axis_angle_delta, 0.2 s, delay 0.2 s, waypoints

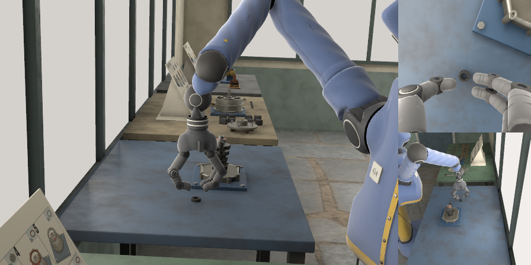R 530 -371 37, -2 1 -100, -100 -4 2, 30, tips 0 -27 159, 15 25 160, -15 26 160. Base. Camera 869 1188 567, -21 -95 -22, -98 21 3

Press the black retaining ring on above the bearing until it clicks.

position: 0.1 -0.2 -2.0; rotation: 0.85 -0.50 -0.16 0.1; gripper: 3.1; thumb: 0.0 0.0 0.0; index: 0.0 0.0 0.0; middle: 0.0 0.0 0.0
base: 0.0 0.0 0.0
